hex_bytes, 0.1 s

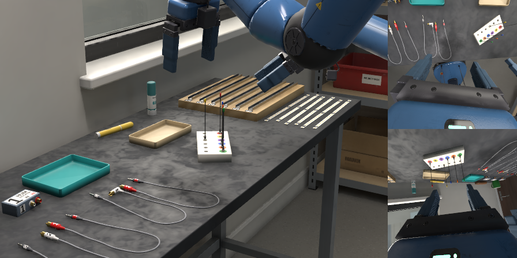R 160 398 1462, -78 63 2, -2 0 -100, 66. L -10 293 1240, -9 98 16, 71 -5 70, 94. Camera 582, 0 33 94, 100 0 0

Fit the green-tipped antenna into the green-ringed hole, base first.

8307DE7CD80080080000D800800800800800800000
